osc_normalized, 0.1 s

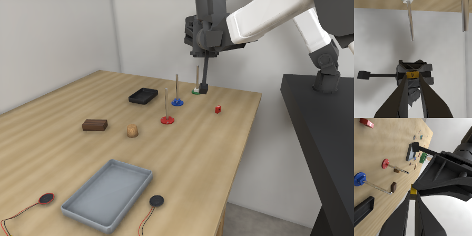R 448 -275 168, 27 92 -29, -12 33 94, 10. L 446 -252 168, 23 -95 -20, 97 23 2, 19. Camera 353 502 366, 20 -85 -49, -98 -22 -2

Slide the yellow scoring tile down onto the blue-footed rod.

[-0.001, 0.000, 0.005, 0.000, 0.000, 0.000, 0.40, 0.000, 0.000, 0.000, 0.000, 0.000, 0.000, 0.76]
